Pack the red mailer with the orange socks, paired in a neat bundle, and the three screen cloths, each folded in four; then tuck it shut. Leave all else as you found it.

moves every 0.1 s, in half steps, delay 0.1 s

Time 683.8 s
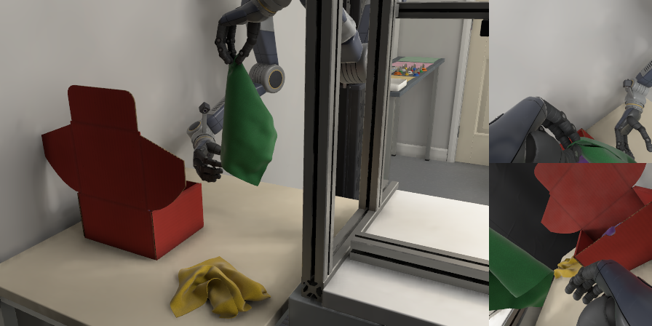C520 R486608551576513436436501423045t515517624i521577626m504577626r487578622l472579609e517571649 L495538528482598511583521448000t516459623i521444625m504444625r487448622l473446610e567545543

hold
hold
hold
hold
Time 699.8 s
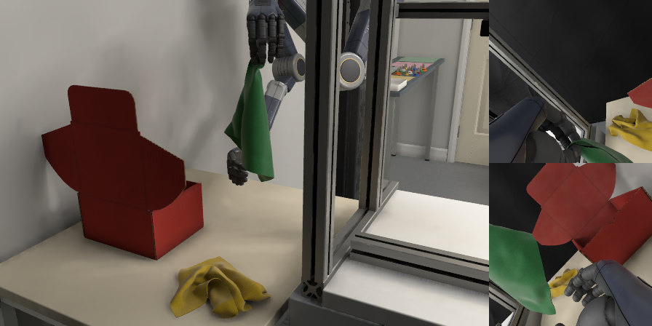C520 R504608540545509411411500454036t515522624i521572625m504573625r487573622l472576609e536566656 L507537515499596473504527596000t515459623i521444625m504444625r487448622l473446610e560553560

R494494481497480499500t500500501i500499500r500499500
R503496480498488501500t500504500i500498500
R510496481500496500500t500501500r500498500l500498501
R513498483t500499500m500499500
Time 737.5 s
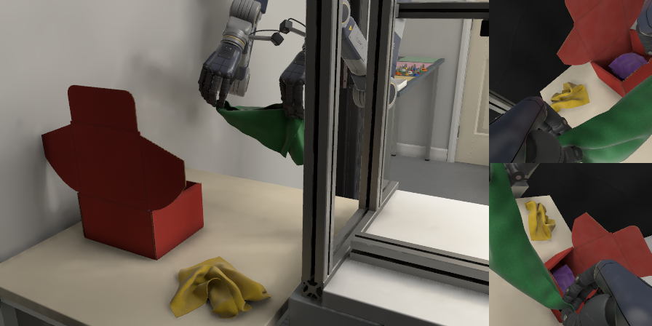C520 R484568549477596512473506404001t515542622i521556624m504559624r488555622l472557609e490567625 L526568523496599510561495579000t515462626i522448626m503451626r487453621l472451610e585569576

R490496478518500495500 L488496479515500487500
R487496477518500495500 L486496480515500487500
R486498476518498495500 L486496476514500488500
R485498477519500494500 L486498476515500489500
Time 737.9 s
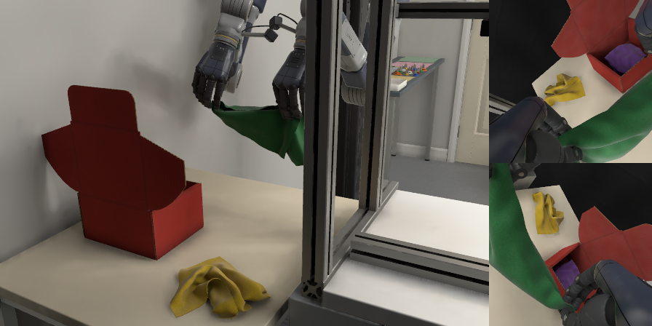C520 R481567544480595525474520406001t515542622i521556624m504559624r488555622l472557609e484561614 L524567518506598521560480577000t515462626i522448626m503451626r487453621l472451610e576565568

R487498477519500496500 L487498477515500489500
R488496479519500496500 L487498477514500488500
R488498479518500495500 L489498476514500488500
R488498479516500496500 L490498478515500489500
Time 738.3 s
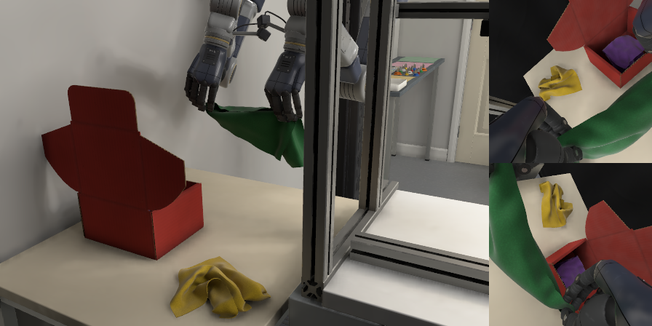C520 R478567539484591539475535410001t515542622i521556624m504559624r488555622l472557609e481555604 L521567513514594532558466574000t515462626i522448626m503451626r487453621l472451610e569559560

R493498488510500497500 L493498488
hold
hold
hold
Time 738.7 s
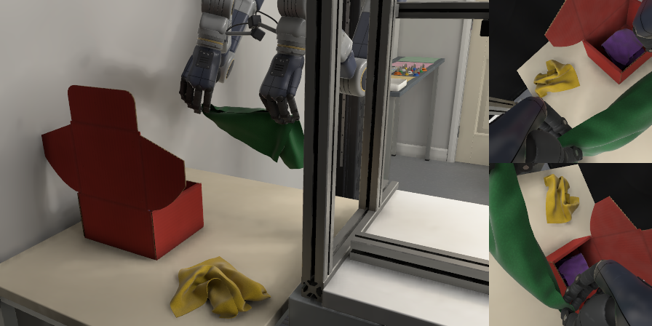C520 R476567536486587547476543413001t515542622i521556624m504559624r488555622l472557609e480551600 L519567510519590539556458571000t515462626i522448626m503451626r487453621l472451610e566554556

hold
hold
R498502501
hold
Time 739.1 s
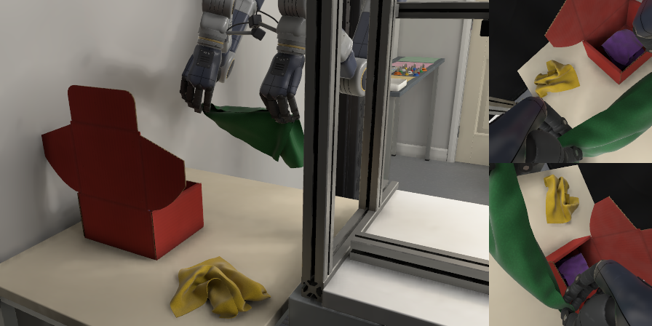C520 R476566536486588546476542413001t515542622i521556624m504559624r488555622l472557609e480551600 L519567510519591538556458571000t515462626i522448626m503451626r487453621l472451610e566555556

hold
R501498502
hold
hold
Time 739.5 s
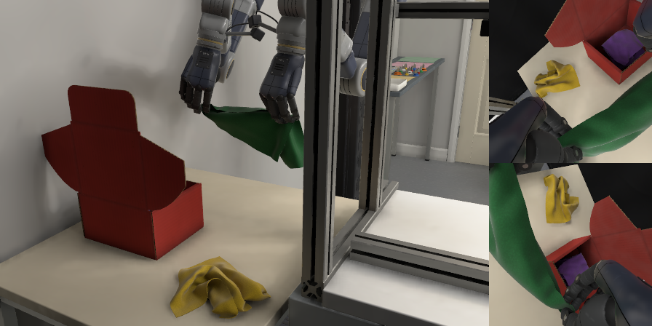C520 R476567536486588546476542413001t515542622i521556624m504559624r488555622l472557609e480551600 L519567510519591538556458571000t515462626i522448626m503451626r487453621l472451610e566555556

R501498502495502503500 L503498501495498503500
R498498501489502504500 L502498499490496506500
R497498502484504504500 L503498501489496509500
R497498502484504504500 L503498501487498510500
